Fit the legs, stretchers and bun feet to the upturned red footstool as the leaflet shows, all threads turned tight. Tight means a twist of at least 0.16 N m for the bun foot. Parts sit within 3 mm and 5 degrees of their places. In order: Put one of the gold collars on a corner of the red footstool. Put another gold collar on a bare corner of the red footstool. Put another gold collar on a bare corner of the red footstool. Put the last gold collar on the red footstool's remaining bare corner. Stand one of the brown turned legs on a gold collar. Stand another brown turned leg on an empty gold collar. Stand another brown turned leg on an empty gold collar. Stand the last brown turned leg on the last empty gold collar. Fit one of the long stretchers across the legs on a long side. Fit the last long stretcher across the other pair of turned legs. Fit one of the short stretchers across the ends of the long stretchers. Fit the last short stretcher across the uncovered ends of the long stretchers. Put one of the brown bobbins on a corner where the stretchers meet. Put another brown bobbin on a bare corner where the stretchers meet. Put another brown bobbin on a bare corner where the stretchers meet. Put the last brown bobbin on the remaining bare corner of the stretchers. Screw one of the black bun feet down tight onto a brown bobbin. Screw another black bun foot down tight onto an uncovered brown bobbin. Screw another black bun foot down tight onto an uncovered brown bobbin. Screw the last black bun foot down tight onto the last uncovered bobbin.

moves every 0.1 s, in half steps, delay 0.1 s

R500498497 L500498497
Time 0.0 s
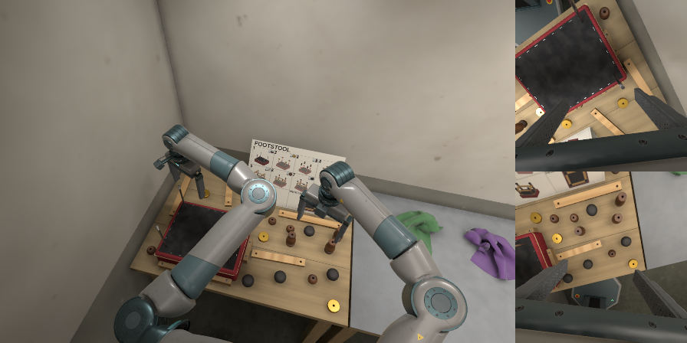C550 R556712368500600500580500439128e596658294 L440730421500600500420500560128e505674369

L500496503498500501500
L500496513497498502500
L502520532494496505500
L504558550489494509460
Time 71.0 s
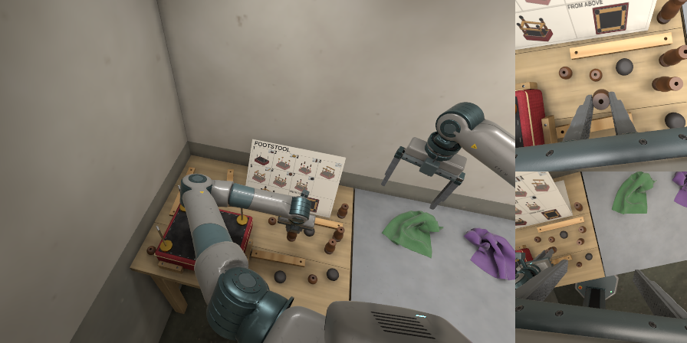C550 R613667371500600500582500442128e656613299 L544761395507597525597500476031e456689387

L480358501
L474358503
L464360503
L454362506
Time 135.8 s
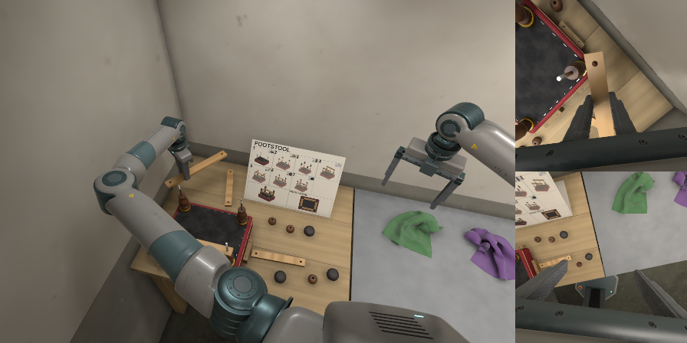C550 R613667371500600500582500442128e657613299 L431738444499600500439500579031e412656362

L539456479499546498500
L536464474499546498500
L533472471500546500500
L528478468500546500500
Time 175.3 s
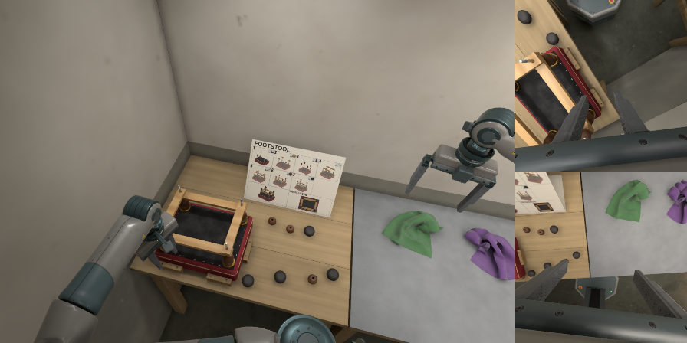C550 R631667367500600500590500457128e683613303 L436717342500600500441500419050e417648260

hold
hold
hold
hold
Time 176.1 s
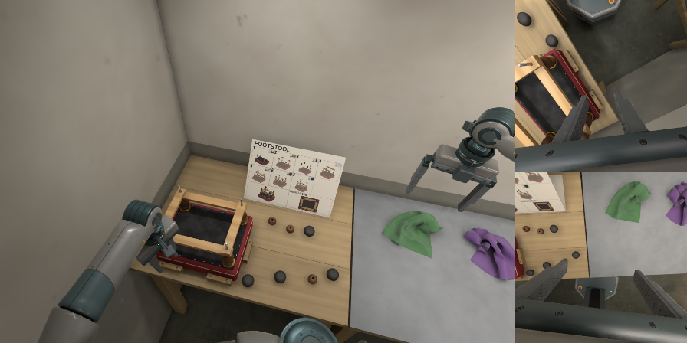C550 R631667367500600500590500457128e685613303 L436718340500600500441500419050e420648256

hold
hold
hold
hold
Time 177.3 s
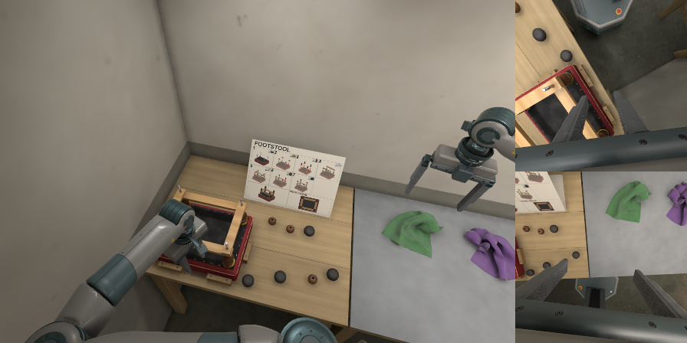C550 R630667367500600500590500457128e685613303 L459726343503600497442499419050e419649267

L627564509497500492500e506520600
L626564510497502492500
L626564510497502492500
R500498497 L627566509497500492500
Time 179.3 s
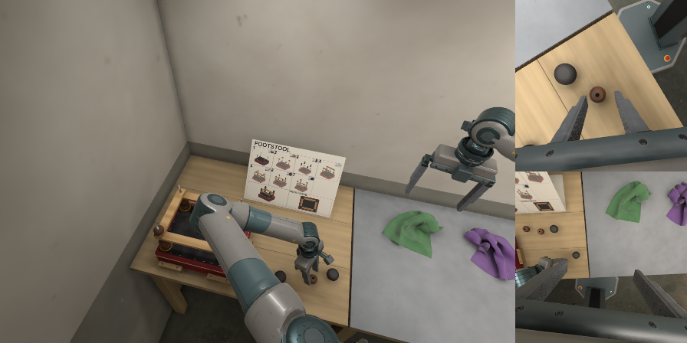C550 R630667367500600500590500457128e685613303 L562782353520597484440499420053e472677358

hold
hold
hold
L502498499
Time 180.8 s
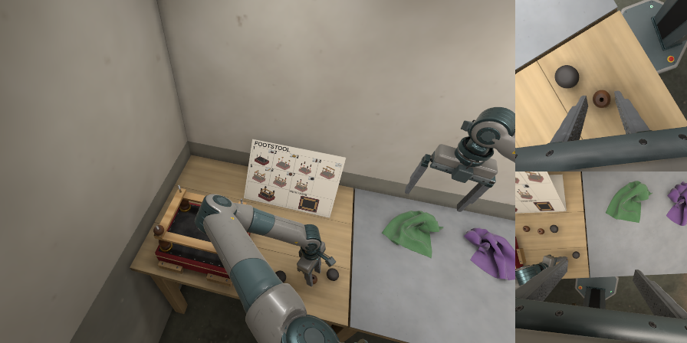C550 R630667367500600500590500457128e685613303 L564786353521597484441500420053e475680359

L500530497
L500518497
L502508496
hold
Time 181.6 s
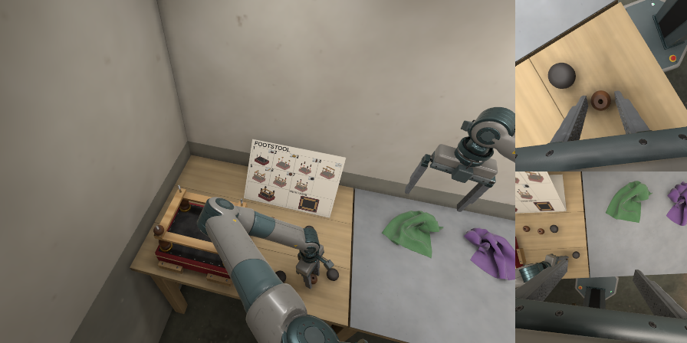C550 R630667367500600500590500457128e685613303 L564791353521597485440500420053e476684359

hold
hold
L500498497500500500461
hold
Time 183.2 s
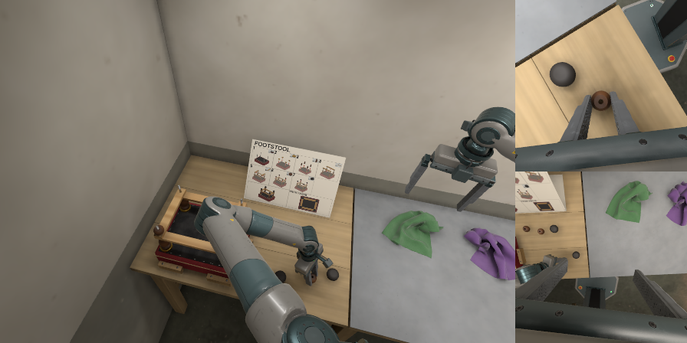C550 R630667367500600500590500457128e685613303 L562787353521596484440500420036e474682359

L412414501e414434456
L403414500e408432445
L399416501
L399418501
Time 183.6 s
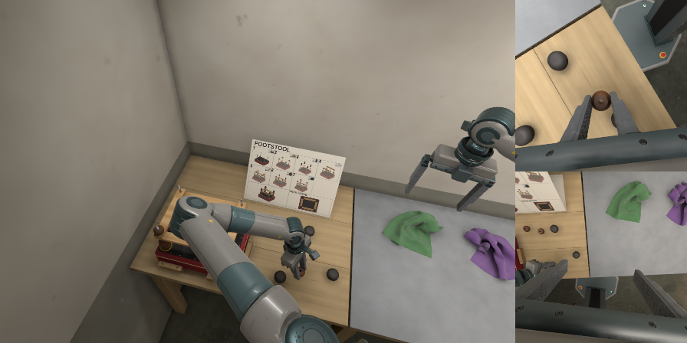C550 R630667367500600500590500457128e685612303 L547773354521596485441500420036e460671352

L397418503
L397418503
L396418501
L396420501
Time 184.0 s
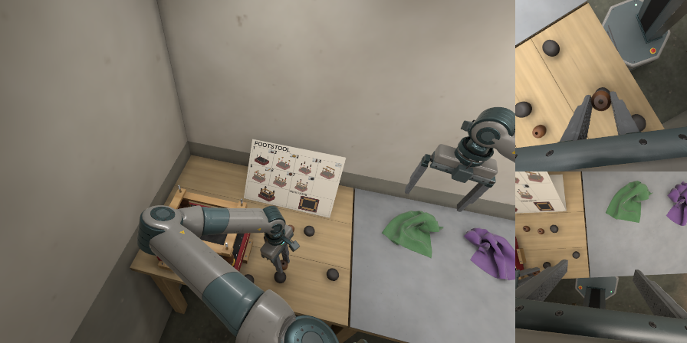C550 R630667367500600500590500457128e685613303 L529759355521596485440500420036e444662337

L397420503
L397420503
L397418503
L397418503
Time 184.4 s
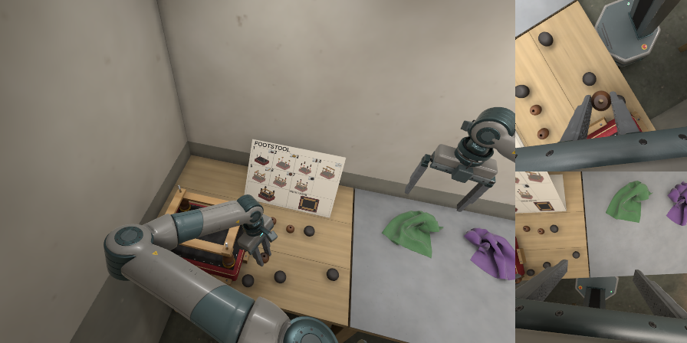C550 R630667367500600500590500457128e685613303 L511746356521596485440500420036e432657320

L397418503
L400422503e470494427
L414434502e478500443
L434448501e484502461
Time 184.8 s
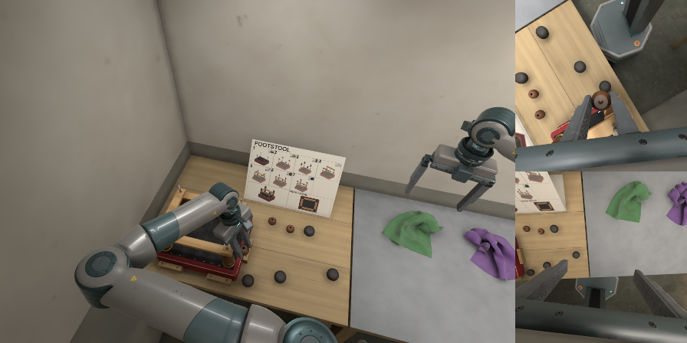C550 R630667367500600500590500457128e685613303 L493732357521596485441500420036e425654305

L462468500e493500482
Le499500496
L496494498501500502500
hold
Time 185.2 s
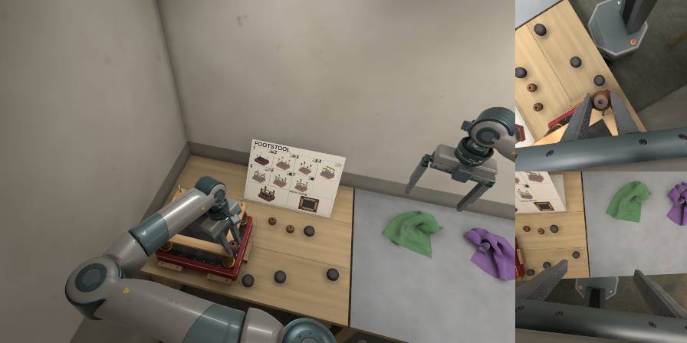C550 R630667367500600500590500457128e685613303 L486727358521596484440500420036e423654299

L502498496
hold
L492498503
L475498517
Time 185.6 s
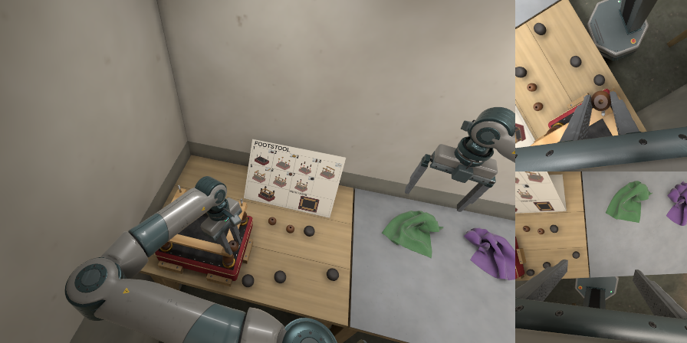C550 R630667367500600500590500457128e685613303 L486727358521597485440500420036e423654299

L466498525
L467500523
L478502515
L491504507
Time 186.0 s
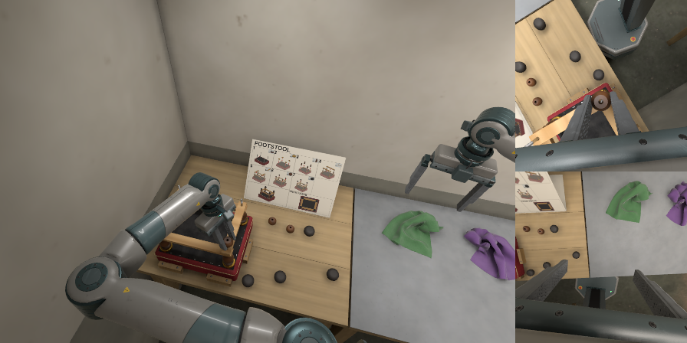C550 R630667367500600500590500457128e685613303 L481727362521596484441500420036e423654299

L497506502
L500508497
L500510497
L500512497
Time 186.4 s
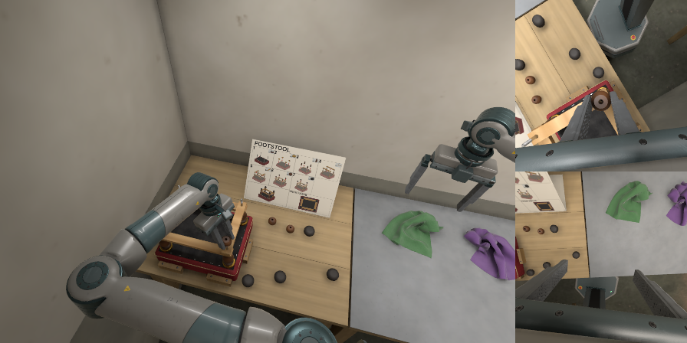C550 R630667367500600500590500457128e685613303 L480729363521597485440500420036e423654300

L500510497
hold
hold
hold
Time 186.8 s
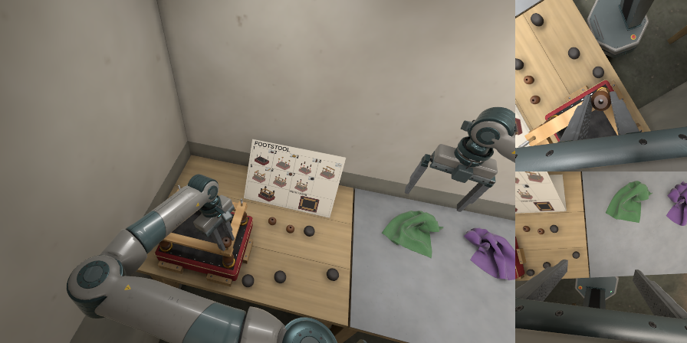C550 R630667367500600500590500457128e685613303 L480731363521597485440500420036e423654300

L502510496
L502522496
L500534497
L502538499
L500536497
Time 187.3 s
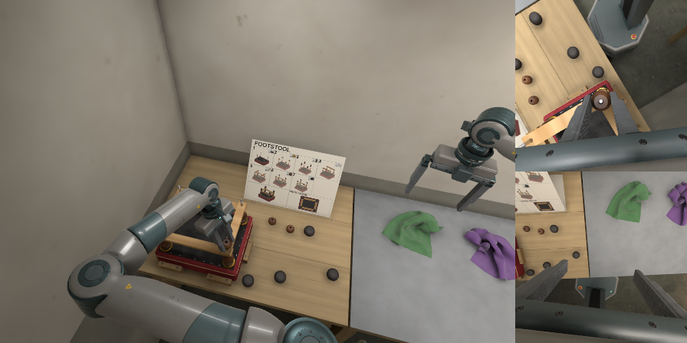C550 R630667367500600500590500457128e685613303 L480734363521597485440500420036e424654300

L500528497500500500514
L500514497
hold
L500500497
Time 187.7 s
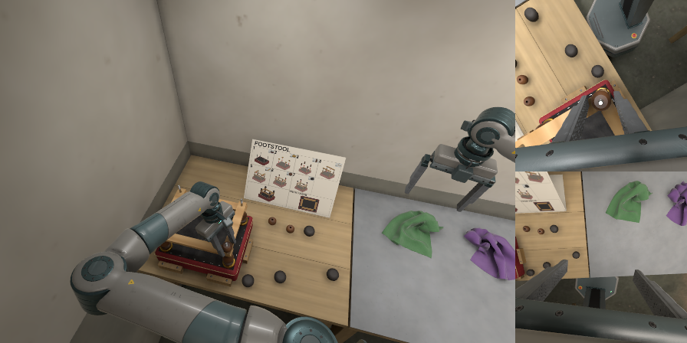C550 R630667367500600500590500457128e685613303 L480740363521597484440500420050e424654302

hold
hold
L503476498
L504452499e497504500
L516422508e502504506
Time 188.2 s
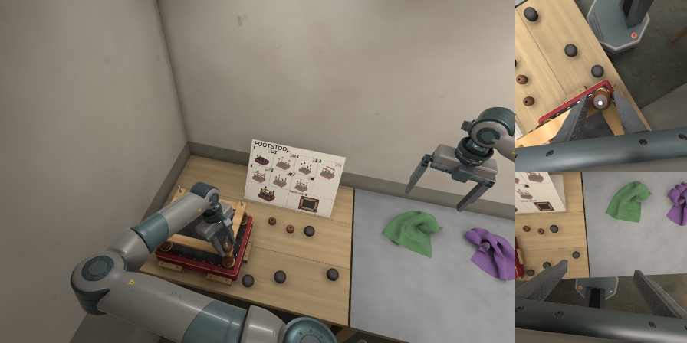C550 R630667367500600500590500457128e685613303 L480739363521597484440500420050e424654302

L535408521e510506528
L560436540
L583478556
L592526565
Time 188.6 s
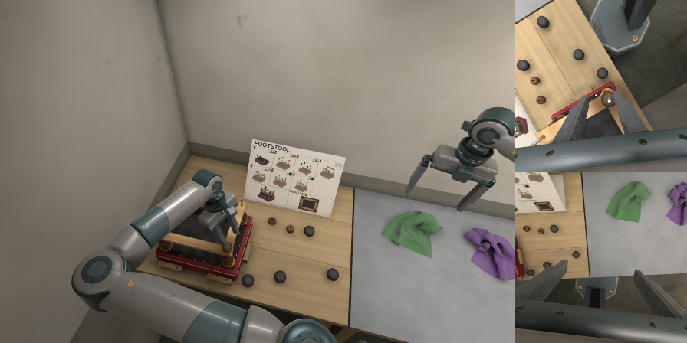C550 R630667367500600500590500457128e685613303 L485726366521597485441500420050e425654305

L592556565500500500503
L589574560
L585580555
L582584555
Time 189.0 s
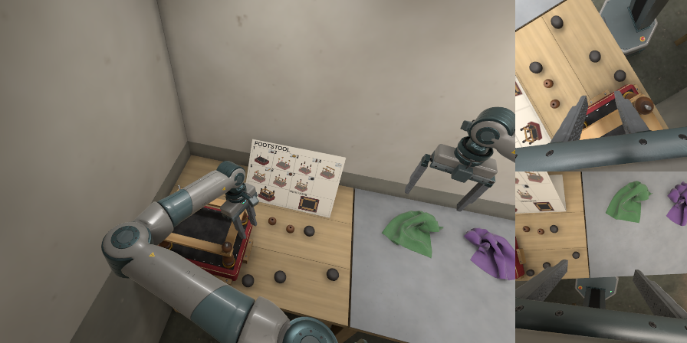C550 R630667368500600500590500457128e685613303 L501734378521596484440499420053e433656323

L581586553
L582586555e575526591
L580586556e580530587
L582586558e586532585
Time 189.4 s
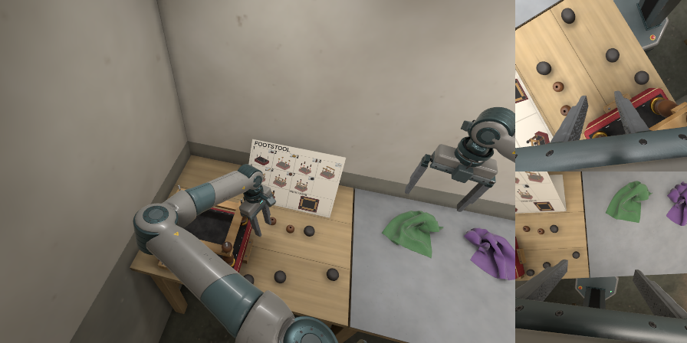C550 R630667367500600500590500457128e685613303 L515749387521596483440499420053e445660338

L580588556
L579586555
L579586555
L579586555
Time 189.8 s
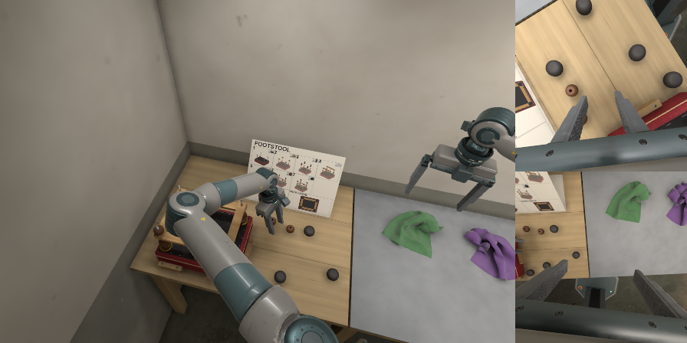C550 R630667367500600500590500457128e685613303 L529764397521596483440499420053e459666352

L579584555
L567570546
L551554536
L529530520
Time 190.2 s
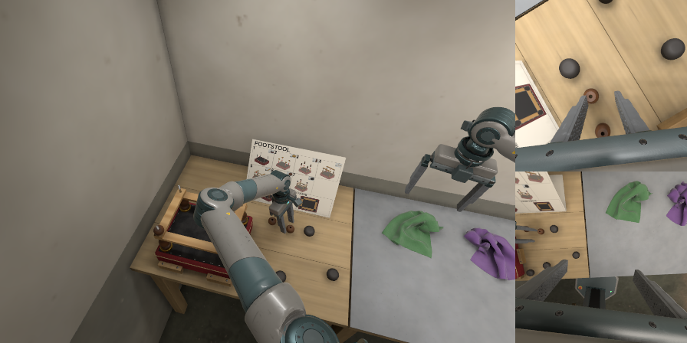C550 R630667367500600500590500457128e685612303 L542778407521596483440499420053e476675361

hold
hold
L502498499
hold
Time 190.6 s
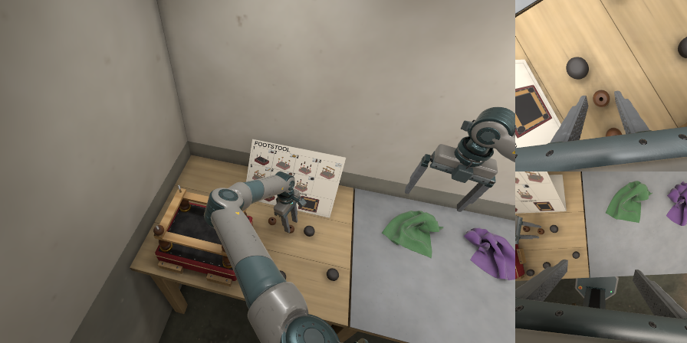C550 R630667367500600500590500457128e685612303 L545782410521596484440500420053e481678363

hold
L502508499
L500518497
L500530497
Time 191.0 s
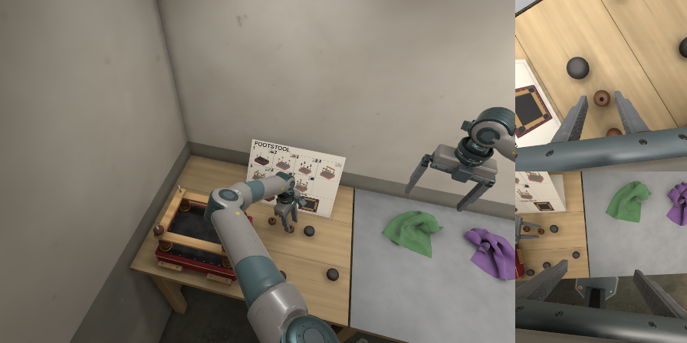C550 R630667367500600500590500457128e685612303 L546783410521597484440500420053e481678363

L500534497
L500534497
L503530498
L500520497
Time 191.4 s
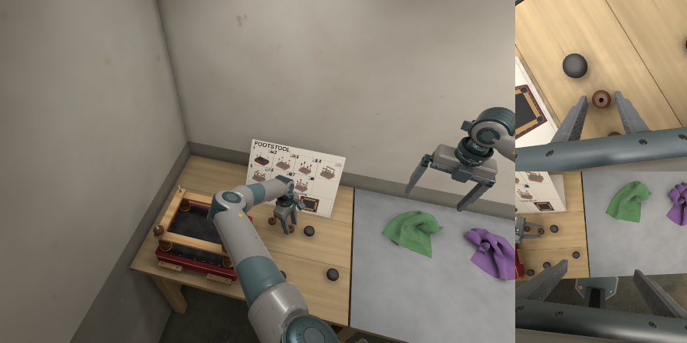C550 R630667367500600500590500457128e685612303 L546789410521596484440500420053e483681363

L500508497
hold
L500496497501500502460
L500496497501500502460
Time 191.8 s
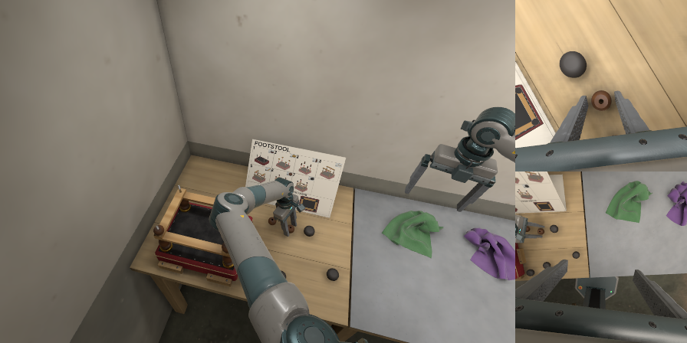C550 R630667367500600500590500457128e685612303 L546792410521597484440500420053e484683363

L500496497500500500460
L500498497500500500490
L500498497500500500490
L500498497500500500490
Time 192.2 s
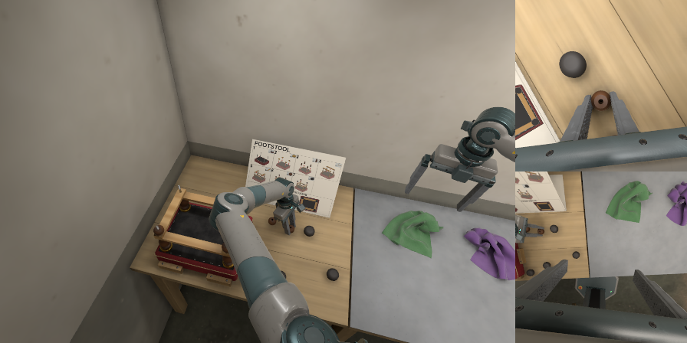C550 R630667367500600500590500457128e685612303 L546792410521597484440500420035e484683363

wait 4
L498476497e497484502
L488452494
L467422493
L446404490500500500500
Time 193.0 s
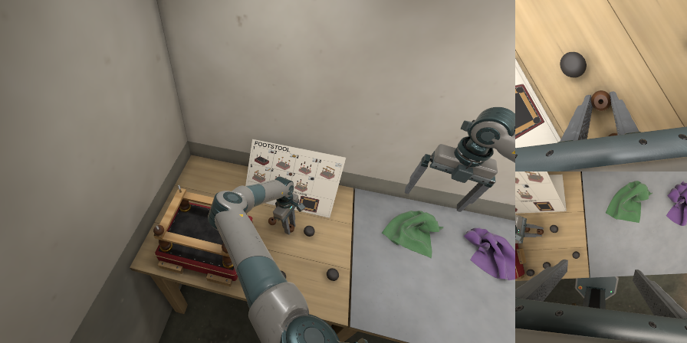C550 R630667367500600500590500457128e685613303 L545789410521597485441500420035e482681363

L429394488
L423390487
L420392487
L418392486
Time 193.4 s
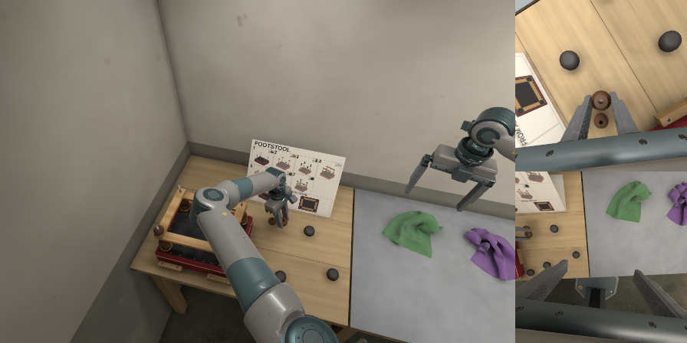C550 R630667367500600500590500457128e685613303 L534772408521597485441501419035e470671359

L418394486
L418394486e444456458
L419394485e449454461
L418394486e453458461
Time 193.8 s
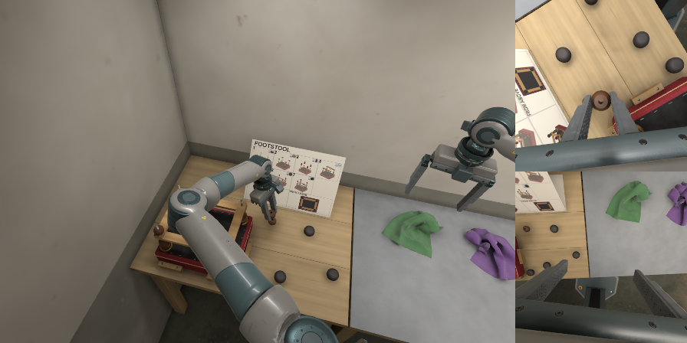C550 R630667367500600500590500457128e685612303 L520754407521597485441501420035e457663351

L418394486e455468459
L420394487
L432412488
L448432490
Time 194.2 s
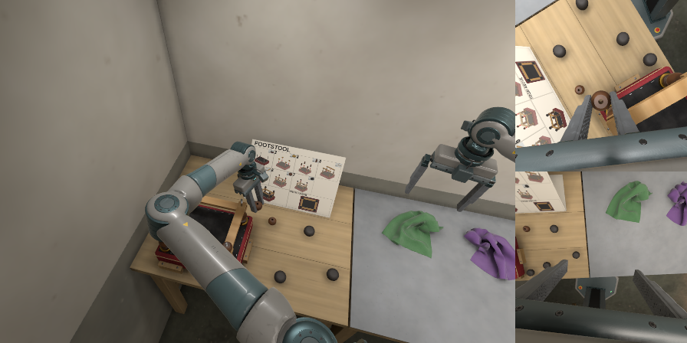C550 R630667367500600500590500457128e685613303 L505736405521597485441500420035e448656342

L469458494
hold
L498492497
hold
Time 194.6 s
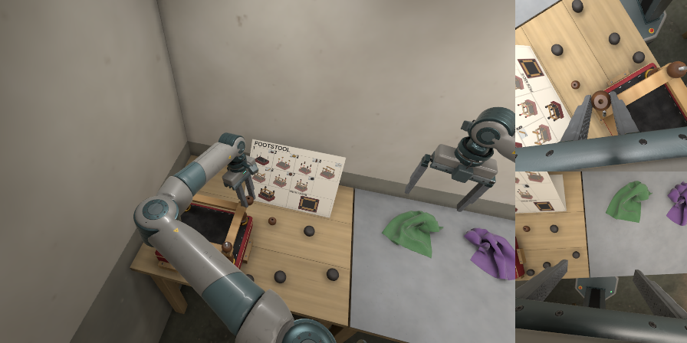C550 R630667367500600500590500457128e685613303 L498727404521597485441500420035e445655339

hold
hold
L482498509
L466498522
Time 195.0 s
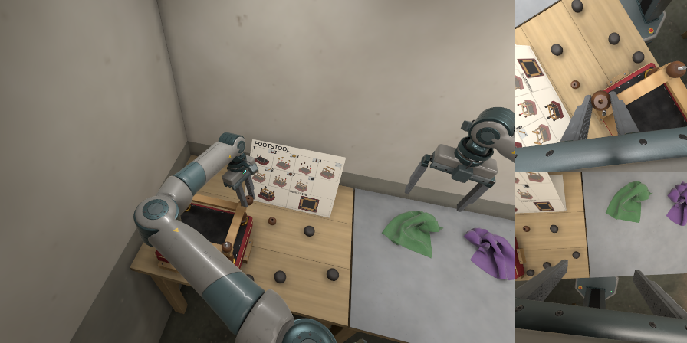C550 R630667367500600500590500457128e685613303 L498727404521597485441500420035e445655339

L462498526
L469498519
L483500511
L492504503
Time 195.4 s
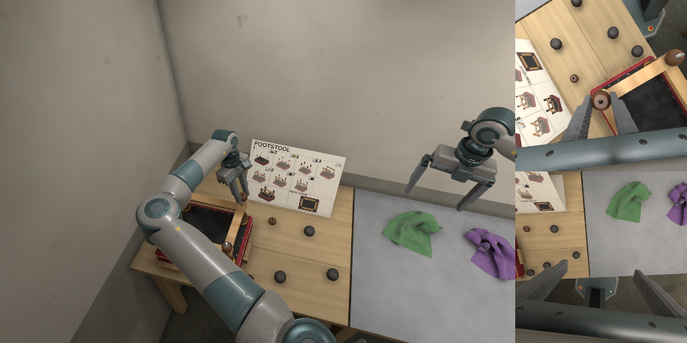C550 R630667367500600500590500457128e685613303 L492728408521596484441500420035e446655340

L499506498
L500508497
L500512497
L500512497
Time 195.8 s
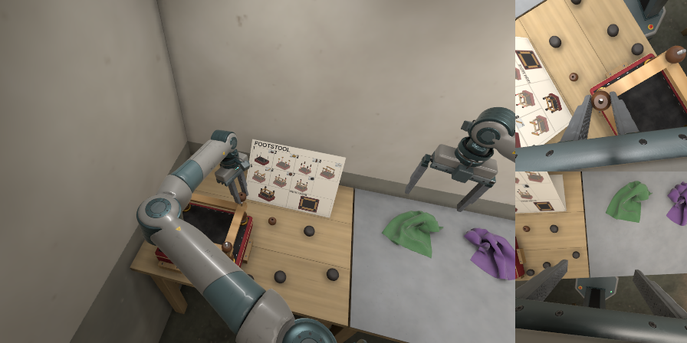C550 R630667367500600500590500457128e685613303 L492729409521597485441500420035e446655340

L502508496
L502502496
hold
hold
L500510497
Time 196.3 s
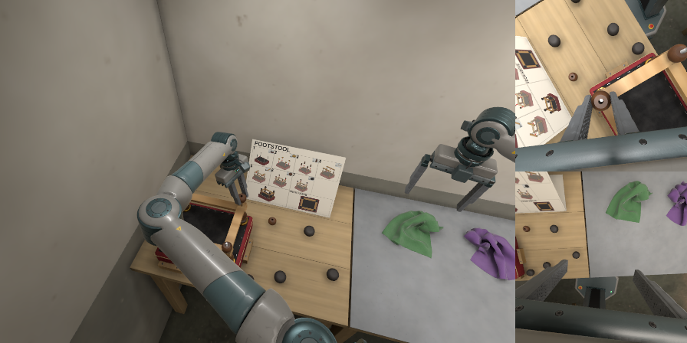C550 R630667367500600500590500457128e685613303 L492731409521597484441500420035e446656340

L500522497
L500534497
L502538499
L502534496
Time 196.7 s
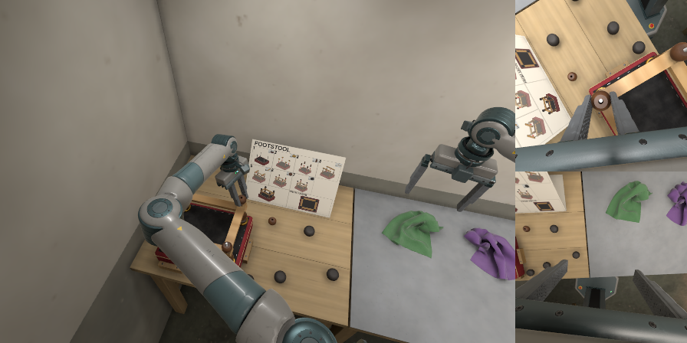C550 R630667367500600500590500457128e685613303 L492734409521597484441500420035e446656340

L502526496502500499515
L502514496
hold
hold
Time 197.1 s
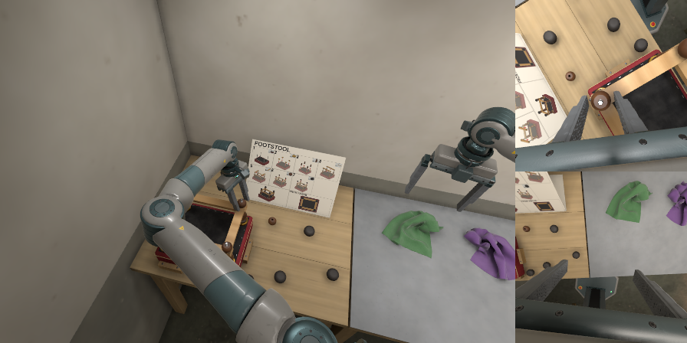C550 R630667367500600500590500457128e685613303 L492740409521597485440500420050e446658341

L500498497
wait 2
L502472496
L503444498
L513408500502500503500
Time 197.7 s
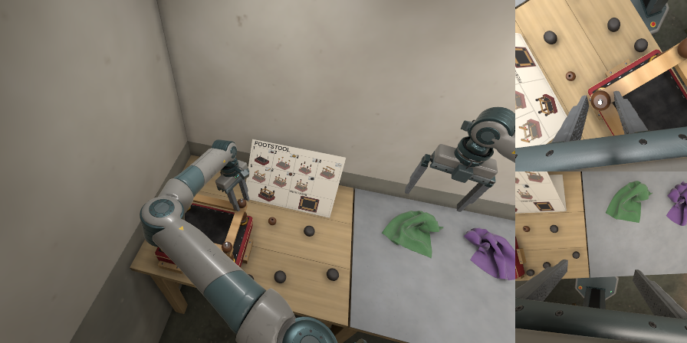C550 R630667367500600500590500457128e685613303 L492738409521597485440500420050e446658341

L525394503502500506503
L558428515507500512500e528478532
L592480526511500517500e550488553
L614528534513500520500e566498567
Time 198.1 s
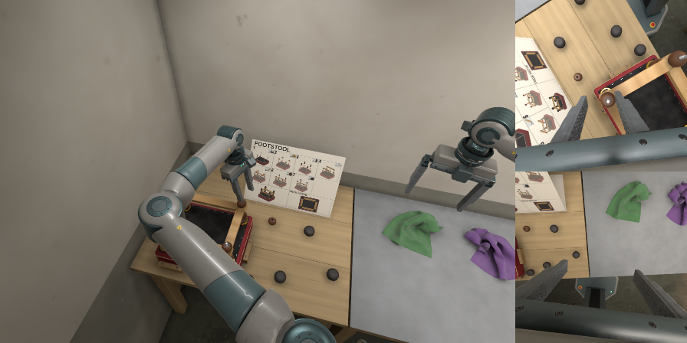C550 R630667367500600500590500457128e685613303 L498724411517598488441500419053e447654341

L618552536515500522500e577506571
L610570532515500519500
L598584527514500517500
L573604518512500511500
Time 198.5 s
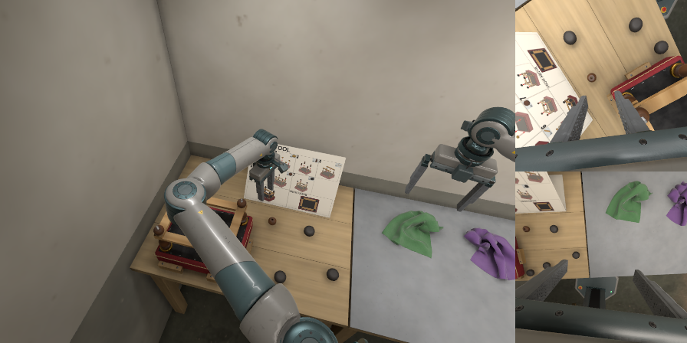C550 R630667368500600500590500457128e685613303 L517734417505600495441499419053e459654352

L547620511509500508500
L525634506
L511640501e539554520
L504640499
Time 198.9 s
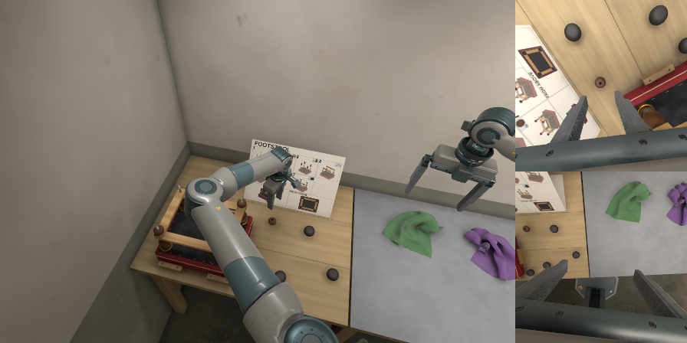C550 R630667367500600500590500457128e685612303 L525755420500600499441499419053e469662359

L502636499
L500616497
L499592496
L500554497
